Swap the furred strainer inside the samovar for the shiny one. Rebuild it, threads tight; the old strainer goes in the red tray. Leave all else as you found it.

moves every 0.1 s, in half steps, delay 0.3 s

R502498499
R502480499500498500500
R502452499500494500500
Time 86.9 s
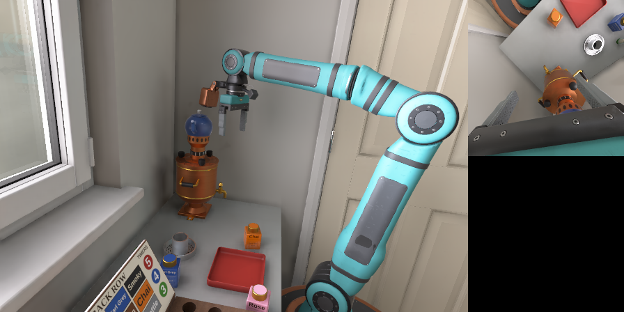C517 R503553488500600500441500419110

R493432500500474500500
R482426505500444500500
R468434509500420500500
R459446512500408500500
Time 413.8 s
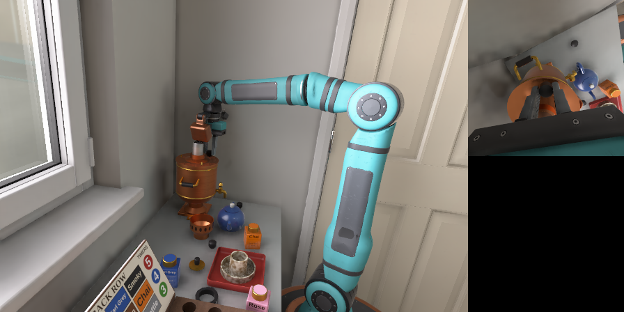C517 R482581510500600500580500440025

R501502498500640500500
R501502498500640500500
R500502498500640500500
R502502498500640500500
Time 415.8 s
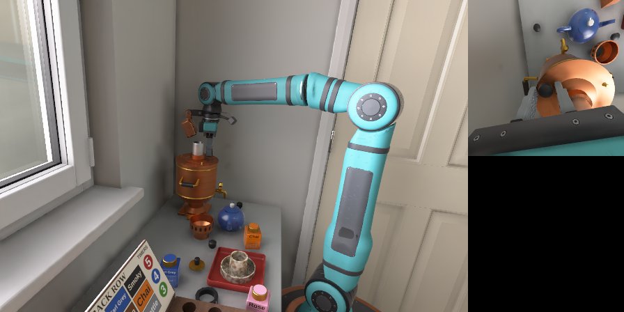C517 R482581510500600500522500402034

R501496498500370500500
R501498499500408500500
R502498499500452500500
hold
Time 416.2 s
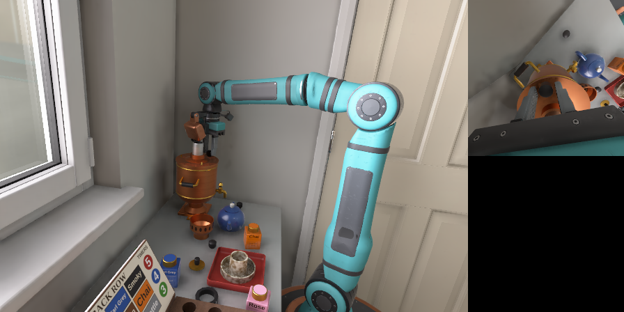C517 R482581510500600500587500450034

R502498499500498500466
hold
R502498499
hold
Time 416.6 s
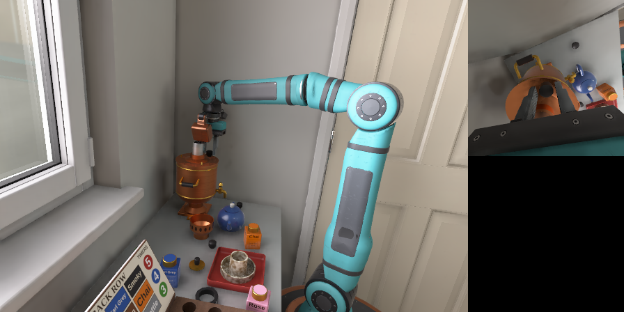C517 R482581510500600500595500469026

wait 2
R502498499500546500500
R502500499500592500500
R502500499500626500500
R502500499500634500500
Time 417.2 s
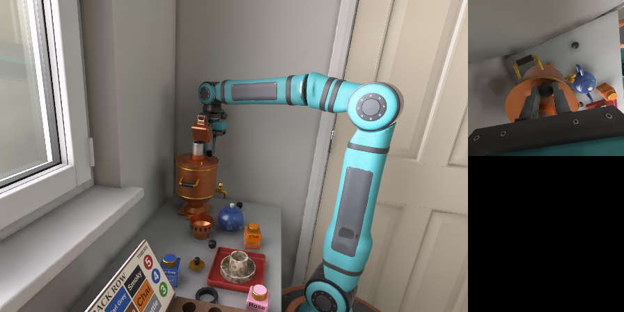C517 R482581510500600500590500456025

R501500499500638500500
R501500498500638500500
R501500498500638500500
R500502498500638500500
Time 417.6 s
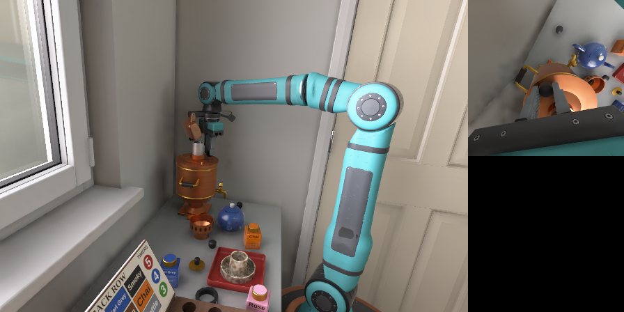C517 R482581510500600500530500405025

R502502498500638500500
R502502498500630500500
R502502499500590500500
R502502499500546500510
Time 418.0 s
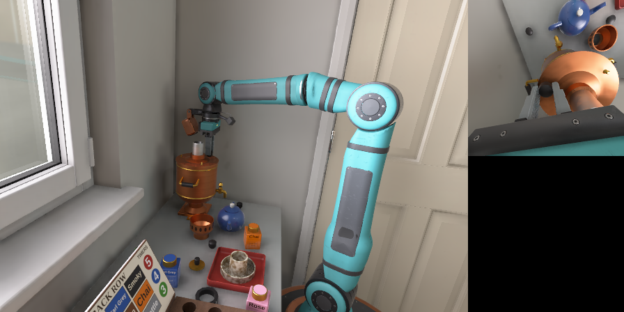C517 R482581510500600500450500413025

R501502499500514500509
hold
hold
R501496499501494501500
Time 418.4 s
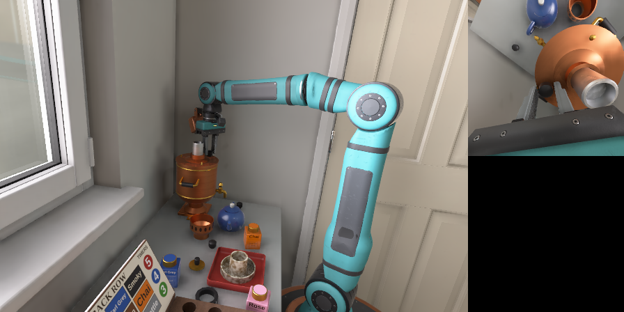C517 R482582510500600500427500432034

R501496499501460501500
R501496499500420500500
R501496499500390500500
R502496499500380500500
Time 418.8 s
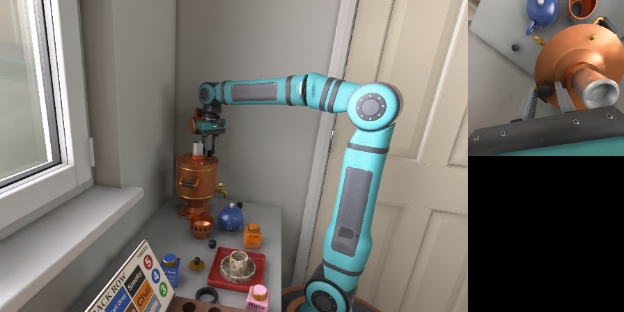C517 R482582510500600500431500428034

R502494499500378500500
R502494499500384500500
R502496500500418500500
R502498498500458500500
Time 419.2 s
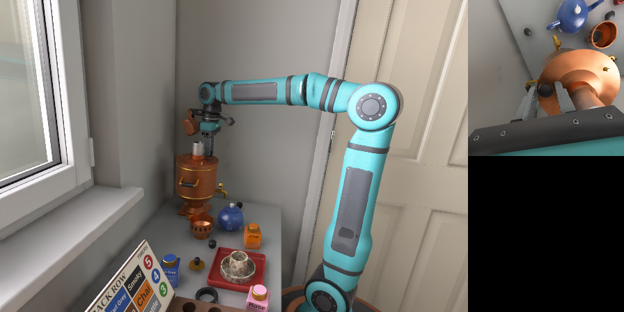C517 R482581510500600500493500400034

hold
R501498498500498500466
hold
hold
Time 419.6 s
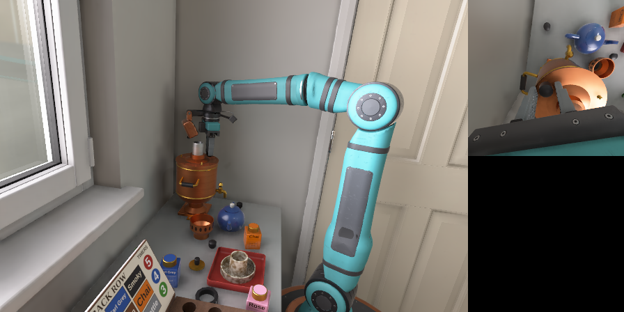C517 R482581510500600500529500404032

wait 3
R501500498500536500500
R501500498500570500500
R502500499500596500500
R502500498500598500500
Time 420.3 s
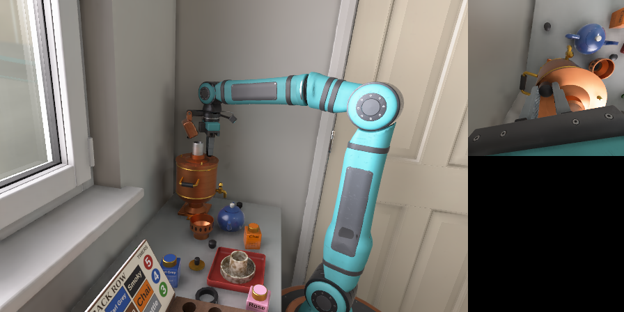C517 R482581510500600500528500404025

R502500498500572500500
hold
hold
hold
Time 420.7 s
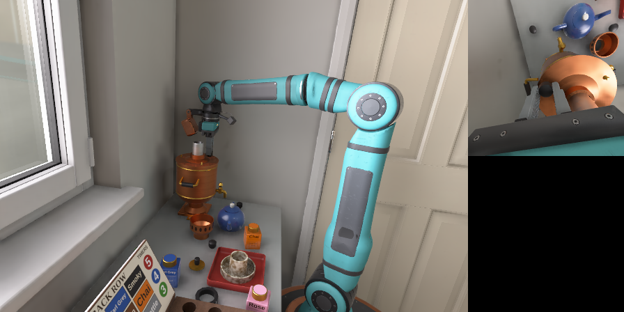C517 R482581510500600500476500403025

hold
R501498497500502500510
R501498497500502500509
hold
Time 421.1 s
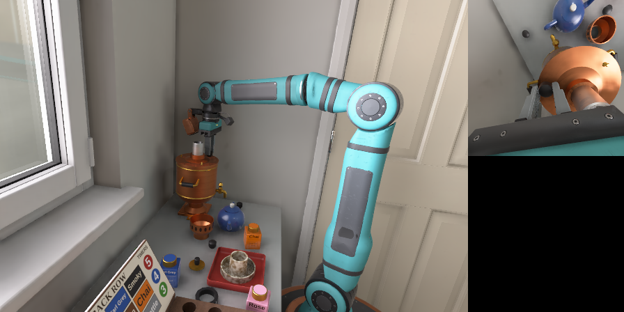C517 R482581510500600500467500406025

R502498499
R502494499
R502468499
R502436499
R502402499
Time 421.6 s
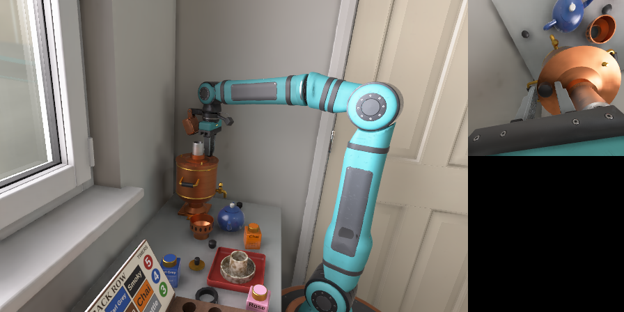C517 R482581510500600500466500406034

R502380499
R502366499500502500500
R502362499
R502362499
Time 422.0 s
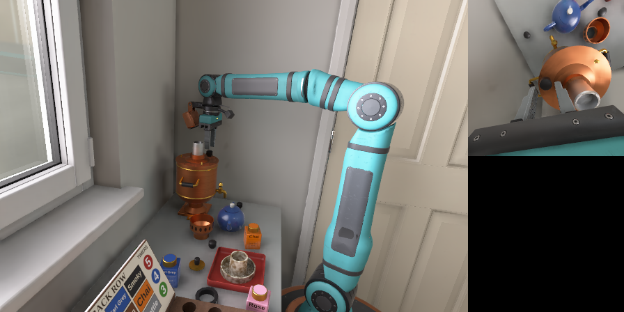C517 R482567510500600500466500406034

R501362497500502500500
R501364497
R504368492
R513388478500502500500
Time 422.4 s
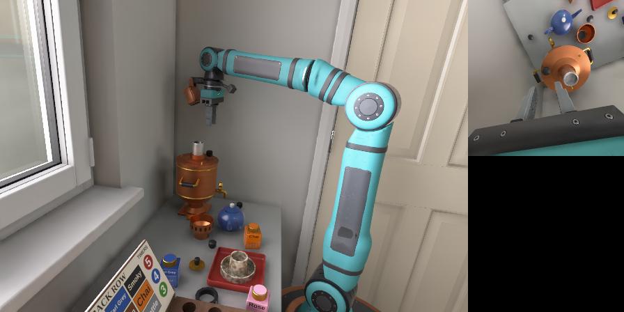C517 R482546510500600500465500406034

R523414459
R538454432
R552488413500502500500
R568516405
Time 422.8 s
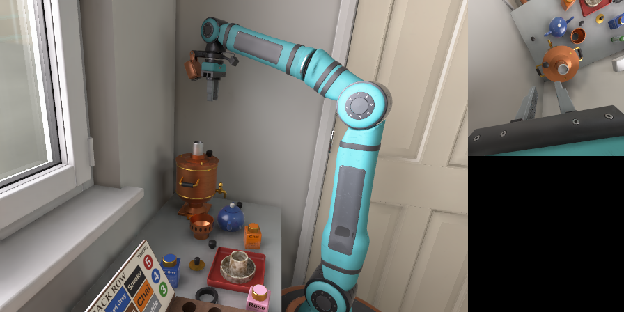C517 R483523507500600500464500407034

R578530414498502501500
R583538448498502501500
R582542489
R579546535500502500500
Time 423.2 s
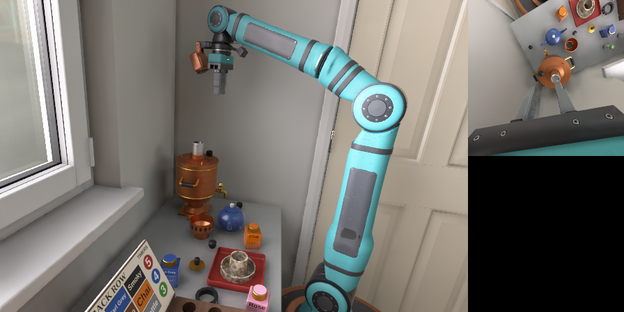C517 R492523494500600501463501407034

R573554568500502500500
R563568585
R553584586500502500500
R541600572
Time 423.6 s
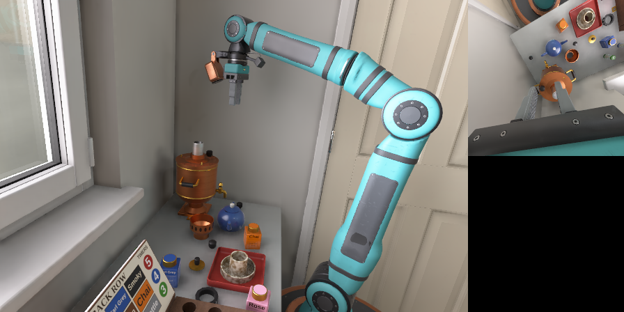C517 R507532495500600500462500408034

R530614557502502499500
R520624537502502499500
R511630521502502499500
R506632508502502499500
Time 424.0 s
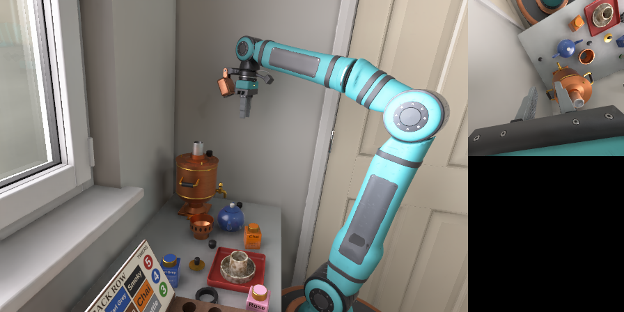C517 R514546507499600499461499408034

R503632501
R502634499500502500500
R501634497
R501634497501502502500
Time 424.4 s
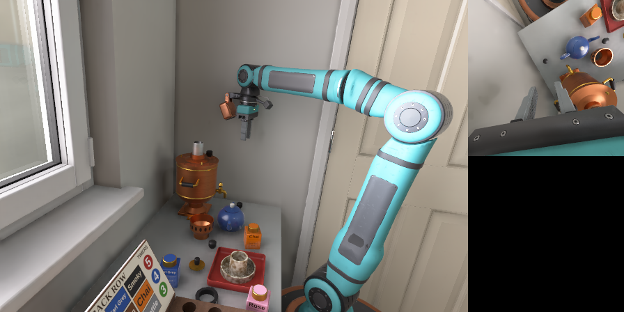C517 R516572511500600500460500408034

R501632497
R502632499
R502630499500502500500
R502620499
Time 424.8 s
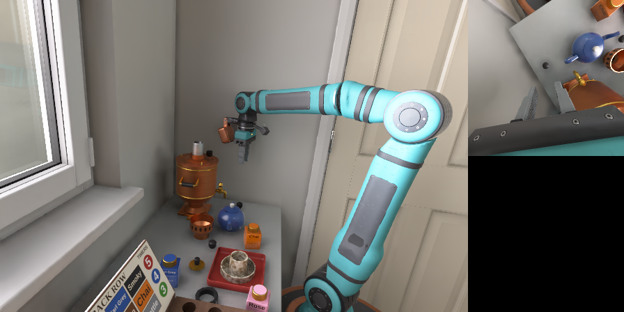C517 R516593511500600500459500409034

R501602497
R501564497
hold
R502506499
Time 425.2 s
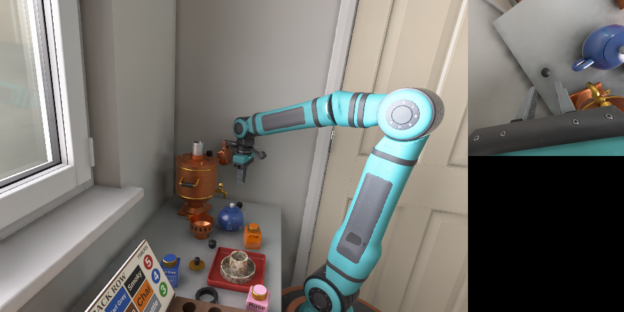C517 R516616511500600499458500409034

hold
R502498499
R502500499
R502518499
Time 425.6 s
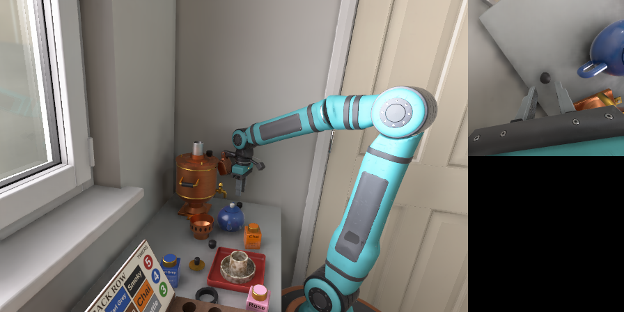C517 R516622511500600500458500409034

R502540499
R502556499
R502560499
R504550498
R502536499
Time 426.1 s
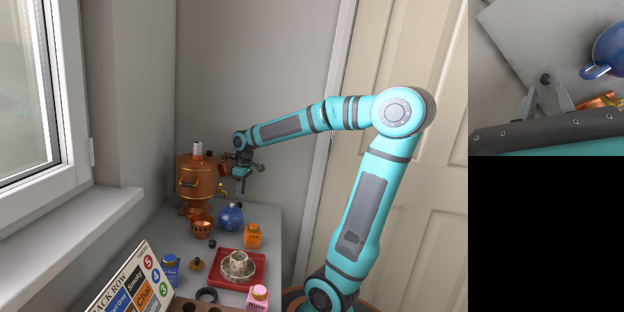C517 R516627511500600500458500409034

R502518499
hold
hold
R502498499500500500466
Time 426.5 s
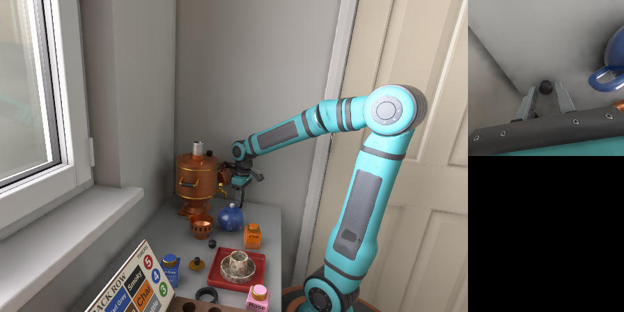C517 R517635511500600500458500409034

hold
R500500500
hold
hold
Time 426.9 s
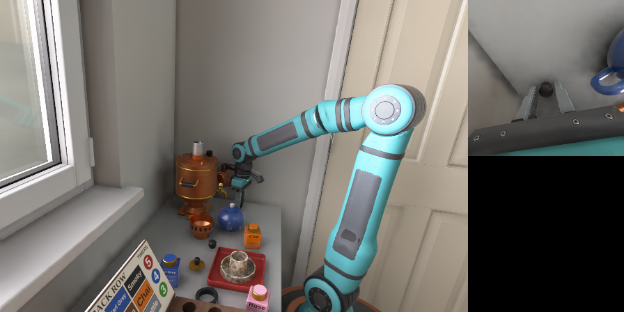C517 R517636511500600500458500409025

hold
R501478497
R501450497
R501410497
R502380499
R500358500
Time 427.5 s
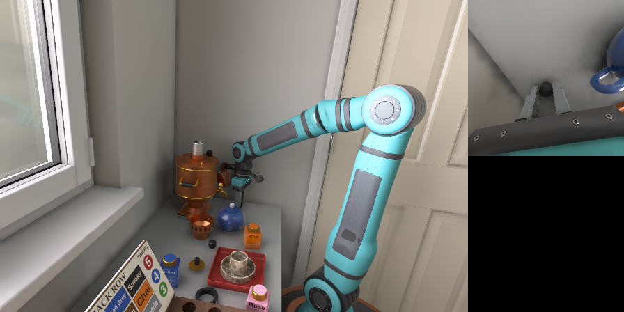C517 R517631511500600500458500409025

R499346498
R496342495500498500500
R489340490500492500500
R476346480500470500500
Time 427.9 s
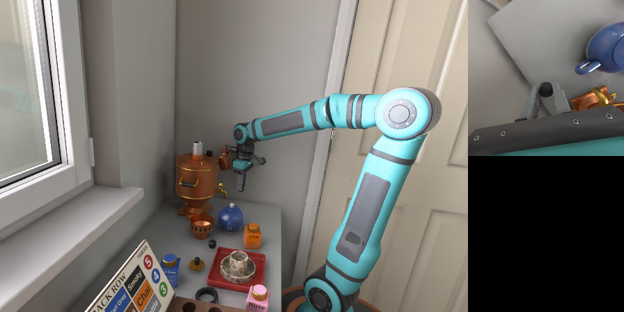C517 R516610511500600500458500409025

R460356470500446500500
R439382455500426500500
R423412441500414500500
R407444431500408500500
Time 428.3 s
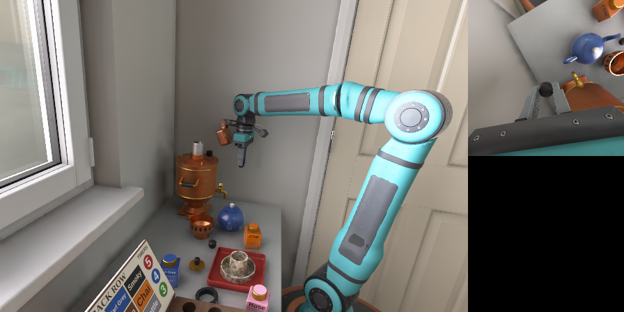C517 R513583509500600500472500404025

R397464424498404500500
R388476418498404500500
R385482417498408500500
R401496426499426502500
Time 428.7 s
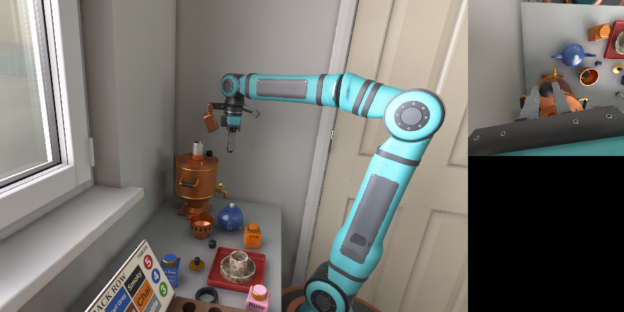C517 R498571498500600501525501403025

R424514444499446502500
R455536466499468502500
R478548483499482502500
R493538493
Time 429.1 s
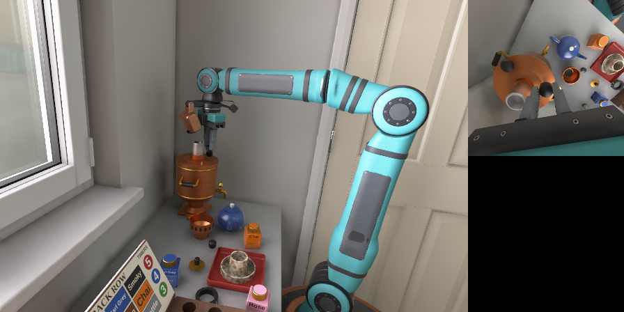C517 R479570485500600501568500426025

R500520497
R503504500500498500500
R503500500
hold
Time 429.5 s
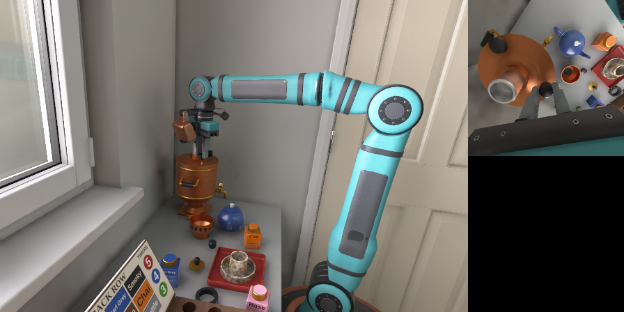C517 R477576483500600500571500430025

hold
R501500499
R503502500
R503506500
R503508500
R501510499
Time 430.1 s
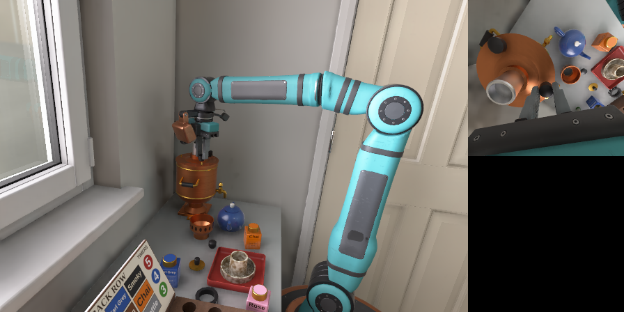C517 R477577483500600500572500430025

R501510499
R501510499
R500512500
hold
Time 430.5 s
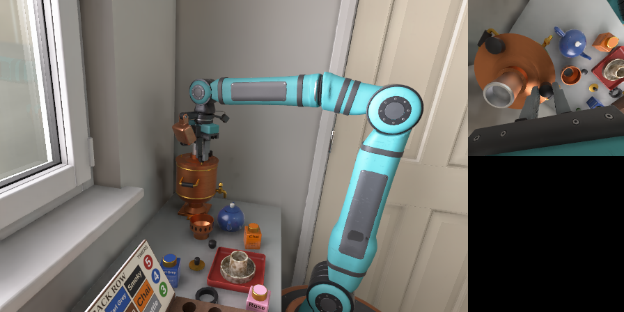C517 R478579483500600500572500430025

R500504500
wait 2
R500504500500546500500
R500504500500594500500
R500504500500628500500
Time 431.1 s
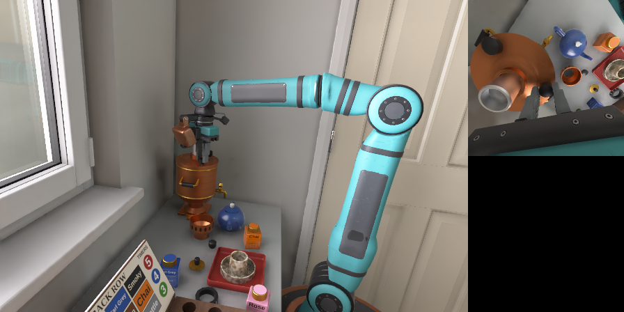C517 R478580483500600500572500430025

R500504500502636501500
R500504500502638501500
R500504500500640500500
R500504502500640500500
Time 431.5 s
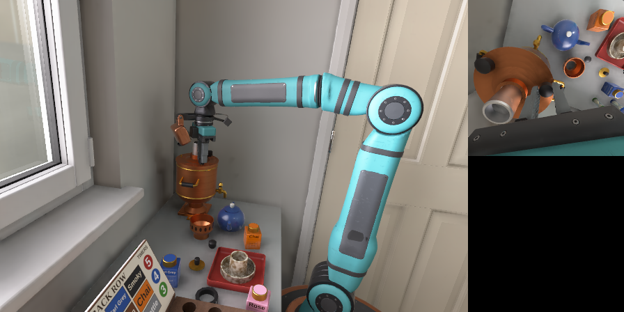C517 R478580483500600500527500404025

R500504502502640500500
R499504503502640499500
R500504503503640500500
R500504503502640501500
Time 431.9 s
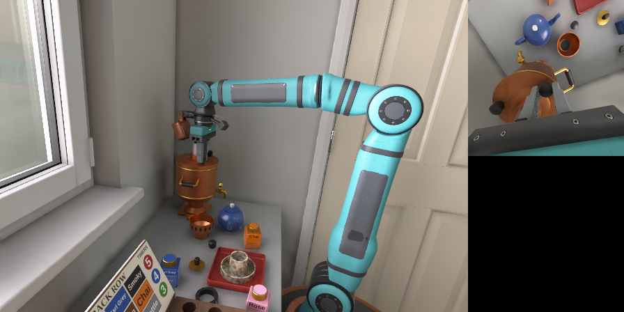C517 R478580483500600499447500416025

R501504503502640501500
R499504502502640501500
R500504502500638500500
R500504502500638500500
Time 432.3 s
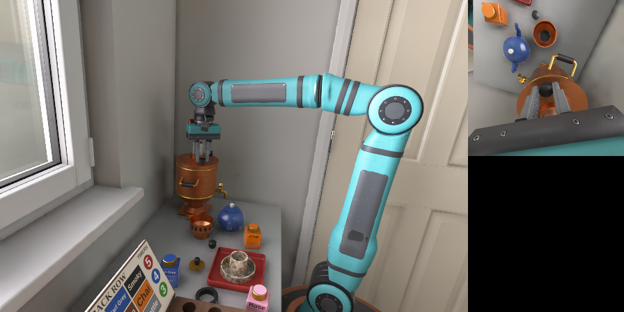C517 R478580483500600499401500483025

R501504502502640499500
R501504502502640499500
R501504501500640500500
R502504501500640500500
